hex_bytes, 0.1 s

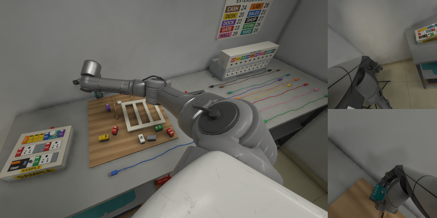R -402 548 671, 0 100 0, -50 0 87, 40, tips 14 21 134, 26 77 135, 7 77 135, -11 46 61. L -620 333 -312, 0 100 0, 79 0 -61, 104, tips 9 10 133, 25 -112 135, 6 -113 135, -11 -113 131. Base. Head -52 46. Camera 642, 0 72 70, 100 0 0

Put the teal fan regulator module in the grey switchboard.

7107667D480E80D742C1D8008008008008008008008008008008008008058027FD800800800000800800800800800800800800800800800800800800800800800
